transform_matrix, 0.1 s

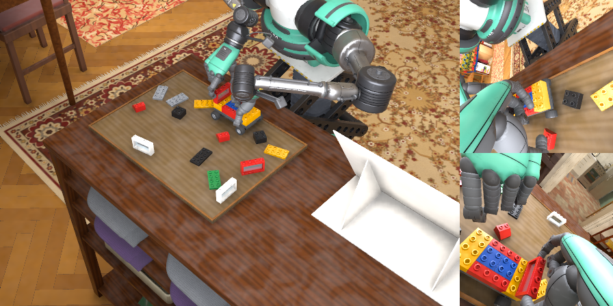R 430 102 911, 2 -4 -100, 98 22 1, 42, tips 15 8 116, 15 84 118, 6 45 63, -10 43 56, -22 41 51. L 459 242 918, 21 -16 -96, 83 55 9, 28, tips 16 -17 109, 16 -76 109, 6 -43 74, -10 -40 66, -21 -39 60. Base. Camera 1163 1217 1969, -40 -59 -70, -82 57 -1
right matrix: -0.216 0.976 0.020 0.430 0.976 0.217 -0.037 0.102 -0.041 0.012 -0.999 0.911; gripper: 0.042; thumb: 0.015 0.008 0.116; index: 0.015 0.084 0.118; middle: 0.006 0.045 0.063; ring: -0.010 0.043 0.056; little: -0.022 0.041 0.051
left matrix: -0.518 0.829 0.211 0.459 0.818 0.552 -0.162 0.242 -0.251 0.089 -0.964 0.918; gripper: 0.028; thumb: 0.016 -0.017 0.109; index: 0.016 -0.076 0.109; middle: 0.006 -0.043 0.074; ring: -0.010 -0.040 0.066; little: -0.021 -0.039 0.060
base: 0.000 0.000 0.000

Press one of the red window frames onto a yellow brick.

right matrix: -0.216 0.976 0.020 0.431 0.976 0.217 -0.038 0.103 -0.041 0.011 -0.999 0.920; gripper: 0.043; thumb: 0.015 0.007 0.120; index: 0.016 0.085 0.123; ring: -0.011 0.043 0.056; little: -0.021 0.041 0.052
left matrix: -0.644 0.747 0.164 0.470 0.738 0.663 -0.127 0.268 -0.204 0.039 -0.978 0.915; gripper: 0.017; thumb: 0.017 -0.026 0.106; index: 0.017 -0.069 0.107; little: -0.022 -0.039 0.060
